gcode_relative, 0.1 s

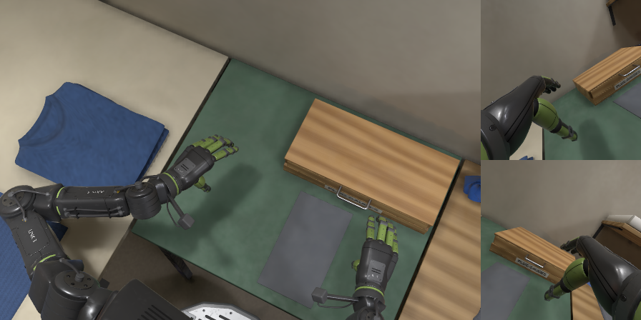R 447 -238 1033, 51 22 -83, 85 3 53, 96, tips 15 -12 123, 21 101 126, 4 106 125, -13 106 121, -27 101 104. L 457 137 1038, 43 -28 -86, -86 17 -48, 96, tips 15 12 123, 21 -106 124, 4 -106 126, -12 -107 121, -28 -105 102. Base. Camera 84 -174 2371, 29 19 -94, 45 -89 -4

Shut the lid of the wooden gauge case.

T1 G91 G1 X0.1 Y-0.1 Z-1.0
T2 G91 G1 X0.2 Y0.7 Z0.1
